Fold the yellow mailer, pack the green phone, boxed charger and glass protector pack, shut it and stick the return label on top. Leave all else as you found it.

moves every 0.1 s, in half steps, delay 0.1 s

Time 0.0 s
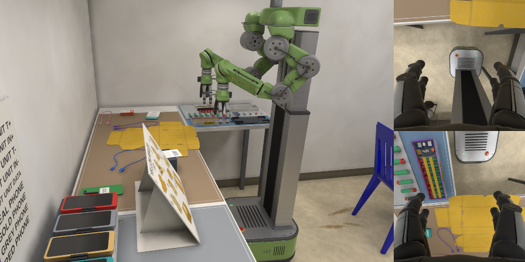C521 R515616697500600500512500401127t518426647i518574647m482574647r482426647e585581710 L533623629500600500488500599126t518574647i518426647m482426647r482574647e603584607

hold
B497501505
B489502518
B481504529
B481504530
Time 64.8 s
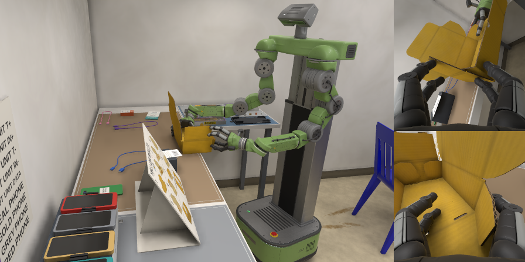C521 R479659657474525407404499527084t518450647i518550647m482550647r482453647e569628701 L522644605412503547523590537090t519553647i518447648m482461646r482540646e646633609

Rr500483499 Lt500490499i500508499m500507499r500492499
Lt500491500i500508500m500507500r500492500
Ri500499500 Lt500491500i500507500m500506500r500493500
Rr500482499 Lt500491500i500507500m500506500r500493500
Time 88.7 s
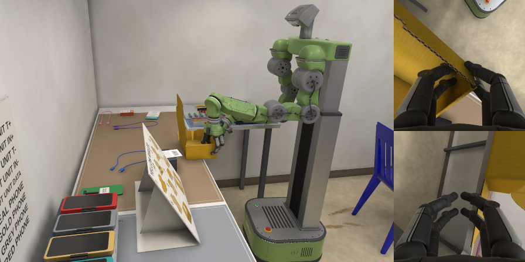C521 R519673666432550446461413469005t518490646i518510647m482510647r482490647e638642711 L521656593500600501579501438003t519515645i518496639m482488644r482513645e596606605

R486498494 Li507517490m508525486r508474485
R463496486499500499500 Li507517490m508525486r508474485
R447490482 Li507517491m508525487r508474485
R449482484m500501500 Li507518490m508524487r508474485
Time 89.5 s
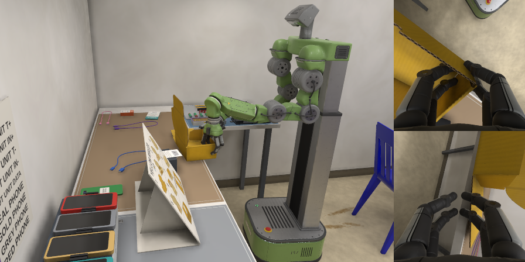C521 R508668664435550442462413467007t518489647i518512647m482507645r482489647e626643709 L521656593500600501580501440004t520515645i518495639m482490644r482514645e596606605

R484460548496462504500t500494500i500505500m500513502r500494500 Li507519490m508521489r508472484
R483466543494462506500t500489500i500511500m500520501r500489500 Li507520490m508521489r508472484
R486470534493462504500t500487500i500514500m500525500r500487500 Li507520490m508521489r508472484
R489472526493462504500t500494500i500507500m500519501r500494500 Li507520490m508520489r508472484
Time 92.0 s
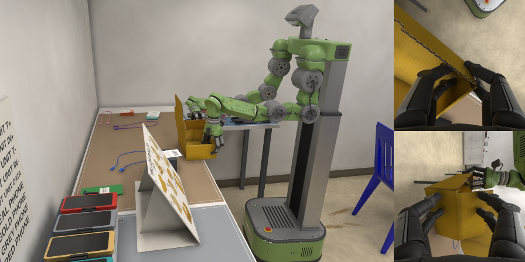C521 R506645648517530406505405470069t518458647i518542646m482543647r482459647e573625708 L521656593500600501579501438003t520515645i518496639m482489644r482513645e597606605

R498500482534496508500t500512498i500481498m500482498r500518497 Li508518490m508523488r508473484
R497500480537496508500t500501500i500499500m500499500r500501500 Li508518490m508523488r508473485
R498502482537496508500t500499501i500500501m500502501r500499501 Li508518490m509523488r508473484
R501504482537498508500t500503500i500494500m500496500r500507500 Li508518490m509523488r508473484
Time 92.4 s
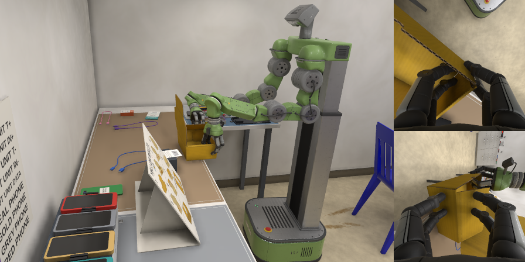C521 R505646645518548414510412453051t518467646i518533646m482531646r482466646e571622705 L521656593500600500579500439003t520515645i518496639m482489644r482513645e597606605

R503506486537500508500t500508499i500490499m500490499r500511499 Li508518490m509523488r508473484
R504508487537500508500 Li508518490m509523488r508473484
R504508487535500510500t500505500i500495499m500494499r500508499 Li508518490m509523488r508473484
R506510489535500510500t500499501i500501501m500501501r500499501 Li508518490m509522488r508473484
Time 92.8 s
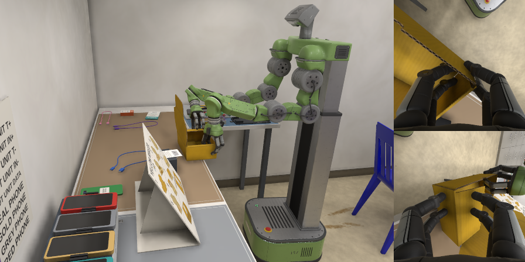C521 R505648643516567427514426435048t518468646i518531646m482530646r482467646e570619700 L521656593500600500579500439003t520515645i518496639m482489644r482513645e597606605

R506512489534500508500t500499501i500504501m500504501r500499501 Li508518490m509522488r508473484
R504514490535500507500i500503501m500503501 Li508518490m509522488r508473484
R504514493537500508500t500507499i500491498m500491498r500510498 Li508518490m509522488r508473484
R506512494537500508500i500489498m500489498 Li508518490m509522488r508473484
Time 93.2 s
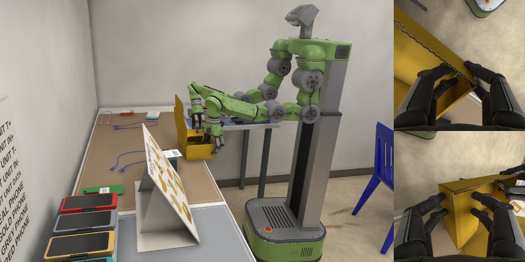C521 R505650641512585449518447417049t518467647i518531647m482531646r482468647e570616694 L521656593500600500579501439003t520515645i518496639m482489644r482513644e597606605

R504512496535500510500e498496465 Li508518490m509522488r508473484e497498500
R504514499534500508500i500494499 Li508518490m509522488r508473484
R503516500535500507500i500496499m500496499 Li508518490m509522488r508473484
R503518503537500508500i500498500m500497500 Li508518490m509522489r508473485
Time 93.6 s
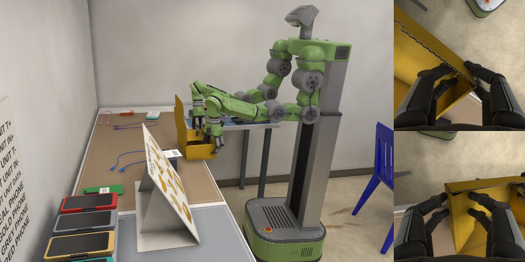C521 R505652641506596471521471407037t518472646i518524645m482524645r482472646e570615687 L521656593500600500579501439003t520515645i518496639m482489644r482513644e597606605

R503516503530500507500 Li508519490m509522489r508473485
R503512506517502505500 Li508519490m509522489r508473485
R501506507509502503500t500502499i500497499m500497499r500504499 Li508519489m509522488r508473484
R503506508507500501500t500506499i500492499m500492499r500509499 Li508519489m509522488r508473484
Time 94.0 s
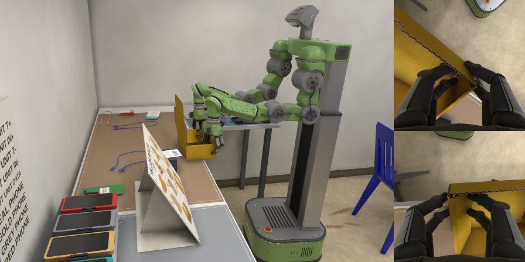C521 R505655641503599490522490403033t518474646i518523645m482522645r482475645e570613681 L521656593500600501579501439003t520515645i518496639m482489644r482513645e597606605

R501506507t500506499 Li508519489m509522488r508473484
R501504507504500501500t500506499i500491498m500491498r500509498 Li508519489m509523488r508473484
R501504504504500501500t500505499i500492498m500492498r500510498 Li508519489m509522488r508473484
R501504504507500501500t500508499i500489497m500489497r500513497 Li508519489m509522488r509473484
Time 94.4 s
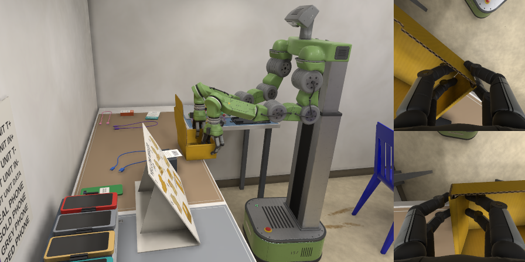C521 R505656643501600494522494403024t518479645i518518645m482518645r482479645e571613681 L521656593500600501579501439003t520515645i518495639m482489644r482513644e597606605

R501502504t500508498i500489496m500489496r500513496 Li508519489m509522488r509473484
R501502504504500501500t500508498i500489496m500488496r500514496 Li508519489m509522488r509473484
R501504504504500501500t500508497i500488495m500487495r500515495 Li508519489m509522488r509473484
R501504507507500501500t500509497i500486495m500486495r500515495 Li508519489m509522488r509473484
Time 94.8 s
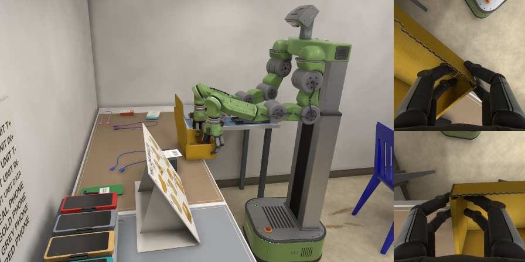C521 R505656643501600498522497402019t518481645i518515644m482516644r482482645e571613680 L521656593499600501579501439003t520515645i518495639m482489644r482513644e597606605

R501506507507500501500t500510496i500485494m500484494r500517494 Li508519489m509522488r509473484
R501506507506500500500t500510496i500484493m500484493r500517493 Li508519489m509522488r509473484
Rt500511496i500483493m500482493r500518493 Li508519489m509522488r509473484
R501506507503500500500t500512496i500482493r500520492 Li508519489m509523488r509473484
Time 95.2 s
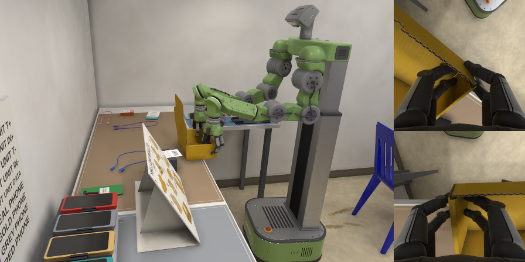C521 R505656643499600502522502402017t518482645i518515644m482515644r482483645e571612679 L521656593499600501579501439003t520515645i518495639m482489644r482513644e597606605

Rt500513495i500481492m500481492r500521491 Li508519489m509523488r509473484
Ri500480491m500479491r500522490 Li508519489m509522488r509473484
Rt500514494i500479491m500478490r500523490 Li508519489m509522488r509473484
Rt500515493i500478490m500477489r500524489 Li508519489m509522489r509473485
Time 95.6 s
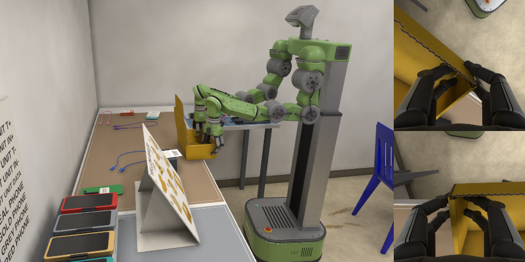C521 R505656643499600502522502402016t518483645i518515644m482515644r482483644e571612679 L521656593500600501579501439003t520515645i518495639m482489644r482513644e597606605

Rt500516493i500477489m500476489r500525488 Li508519489m509522489r509473485
Ri500476489m500475488r500526488 Li508519489m509522489r509473485
Rt500517492i500475487m500474487r500527486 Li508519489m509522489r509473485
Rt500518492i500474487m500473487r500528486 Li508519489m509522489r509473485
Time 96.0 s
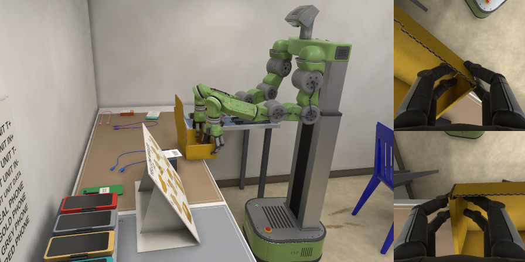C521 R505656643499600502522502402016t518483645i518514644m482515644r482483644e571612679 L521656593500600501579501439003t520515645i518495639m482489644r482513644e597606605

Rt500518491i500474487m500473486r500529485 Li508519489m509522489r509473485
Ri500478489m500477488 Li508519489m509522489r509473485
Ri500483492m500482491 Li508519489m509522488r509473484
Li508519489m509522489r509473485
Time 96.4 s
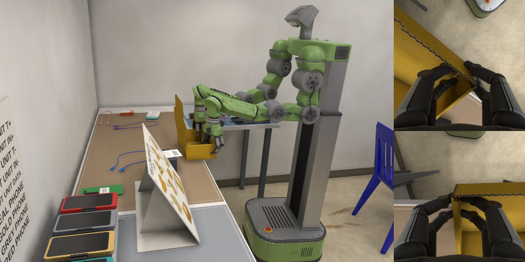C521 R505657644499600503522503402004t518487643i518507641m482507641r482488643e571613679 L521656593500600500579501439003t520515645i518495639m482489644r482513644e597606605

Li508519489m509522489r509473485
Li508519489m509522489r509473485
Li508519489m509522489r509473485
Li508519489m509522489r509473485
Li508519489m509522489r509473485
R494502509500502500500 L492498511500502500500i508519489m509522489r509473485
R482502524500504500500 L473498524500506500500i508519489m509522489r509473485
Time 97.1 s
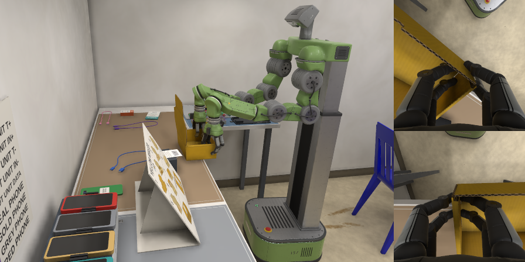C521 R505657644499600503522503402004t518487643i518507641m482507641r482488643e571613679 L521656593500600500579501439003t520515645i518496639m482489644r482513644e597606605

R472500537500506500500 L459496536500508500500i508519489m509522489r509473485
R468500541500508500500 L452496540500508500500i508519489m509522489r509473485
R468500541500508500500 L452496540500508500500i508519489m509522489r509473485
R468500541500508500500 L454498539500510500500i508519489m509522489r509473485
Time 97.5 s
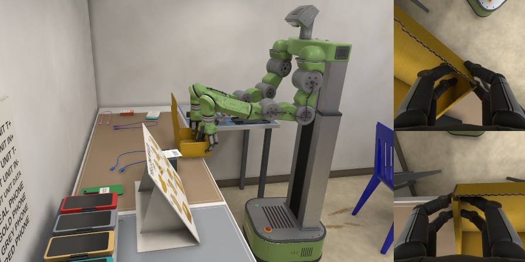C521 R499657651500600503517503402004t518487643i518507641m482507641r482488643e568611681 L513656599500600500576500436003t520515645i518496639m482489644r482513644e590604606

R469500540500508500500 L455498540501510501500i508519489m509522489r509473485
R469500540500506500500 L455498540501508501500i508519489m509522489r509473485
R468500539499506501500 L455498540500508500500i508519489m509522489r509473485
R468500539499508501500 L454498539500508500500i508519489m509522489r509473485
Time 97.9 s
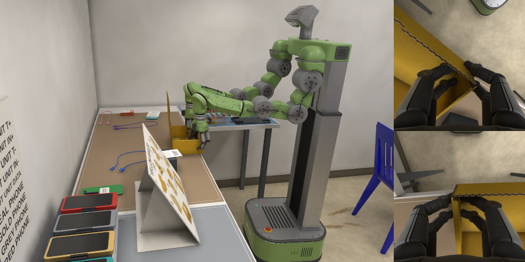C521 R493657658500600503513503401004t518487643i518507641m482507641r482488643e563609684 L505656605500600500573500432003t520515645i518495639m482489644r482513644e582602609

R468500539500508500500 L454496539501510501500i508519489m509522489r509473485
R469500540501506501500t500515493i500484492m500482491r500525486 L454496539501510501500i508519489m509522489r509473485
R478500531501506501500 L465498533i508519489m509522489r509473485
R490500516 Li508520488m509522489r509473484
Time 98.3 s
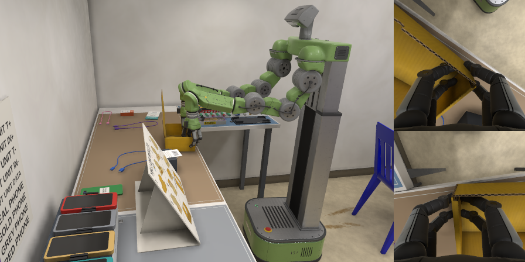C521 R485657667500600503507503400004t518487643i518507641m482507642r482488643e559607687 L494656613500600501569500428003t520515645i518495640m482489644r482513644e572598611

Li508519488m509522489r509473484
L503498503i508519489m509522489r509473485
L501498501500502500500i508520488m509522489r509473484
R503500500 Li508520488m510522489r509473484
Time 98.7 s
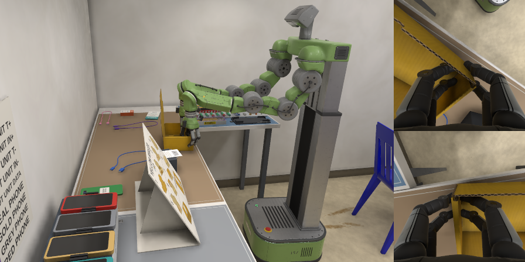C521 R484656668500600503506503400004t518487643i518507641m482508642r482488643e558606688 L493656614500600501569501428003t520515645i518495639m482489644r482513644e570597612

Li508520488m510522489r509473484
L506498497500506500500t498489495i503510495m503512496r503486494
L508498486499512499500t500499500i500501500m500501500r500499500
L510498479499522499500t500501500i500499500m500499500r500501500
L504496479499530499500t499502500m500499500r500502500
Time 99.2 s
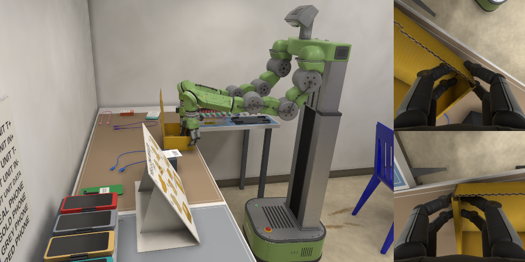C521 R484656668500600503506503400004t518488643i518507642m482508642r482488643e558606688 L493656614499600501567501426004t520515645i518495640m482489644r482513645e571598612

R503500503500500500500 L497496483499536499500t499501500i500503499m500502499r500500499
Rm500480489 L491496486499540499500t500501500i500505498m500503499r500501500
L489496486497540500500t500503500i500505497m500501498r500502500
L483494486499540501500i500507496
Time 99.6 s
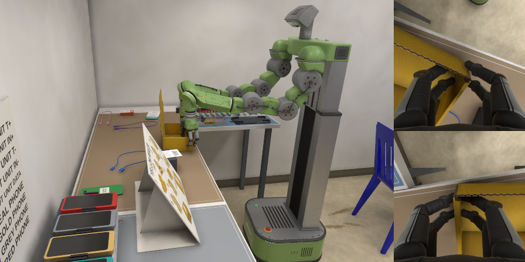C521 R484656667500600503506503400004t518489643i518508642m482509642r482489642e558606688 L492656611501600501547500412014t520517645i518487643m482485646r482514644e569598611

L480494489500540500500i500507496
L479494490500538500500m500503498r500501500
Ri500481491m500481490r500525486 L477496492497532509500t498501501i500491506m500499501r500502502
Rt500512493r500525485 L474496492496522521500t498497499i500497504m500505499r500495499
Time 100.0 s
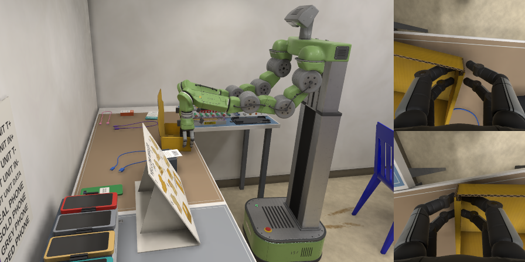C521 R484656667500600503506503400004t519490643i518509642m482508642r482489643e558606688 L488655609501600501521500402012t520519645i518491640m482483644r482516645e565596610

Ri500479490 L473494493495514531500t499491497i500507499m500513496r500487495
L472494495495508537500t500488496i500515494m500518493r500483493
L470494496496504538500t500495499i500509497m500512496r500492498
Rt500510494i500477489r500526485 L469496495496504538500t500507504i500490504m500495502r500513505
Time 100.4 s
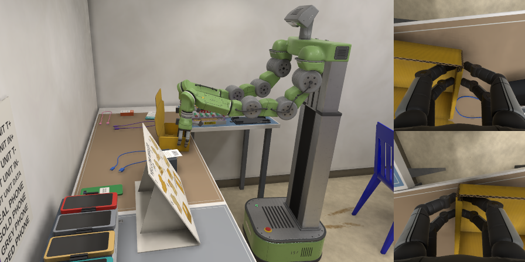C521 R484656667500600502505502400004t519491642i518511642m482508642r482489643e558606688 L482655609483598499509501400006t518512643i518490643m482485645r482507641e569604610

Rt500509495i500475488 L473496493495502540500t500510504i500488505m500495502r500516506
Rr500527484 L482498493496500541500t500508503i500488504m500496501r500514504
Ri500477488 L489500497496500541500t500502501i500493502r500504501
Ri500477489 L492500500496500541500t500499500m500502500
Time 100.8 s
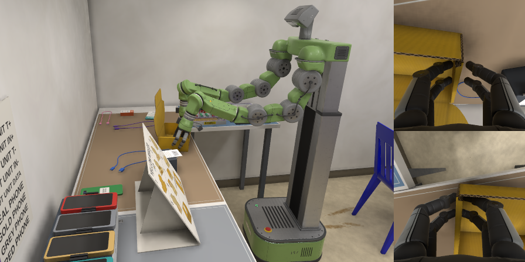C521 R484656667500600503505503400004t519491642i518511643m482508642r482488643e557606688 L476654608461592498507500400023t518519647i518480647m482478647r482518647e578615610

L492500500496500541500m500504500
L492502500496500538500i500501500
L493506504498500537500t500495500i500504499m500502499r500495500
L492510511498498537500
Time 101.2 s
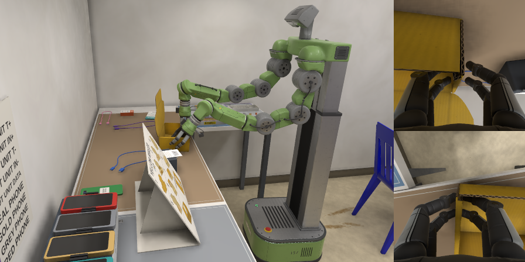C521 R484656667500600503505503400004t519491642i518510642m482508642r482488643e557605688 L473654608434575496506500400028t518519647i518475648m482477648r482520647e589625611

L494510514497498528500t500499499i500506498m500505498r500499499
L497504511t500495497i500514495m500514496r500491496
Ri500478489 Lt500487494i500525490m500524491r500481491
Lt500479490i500533483m500532484r500471484
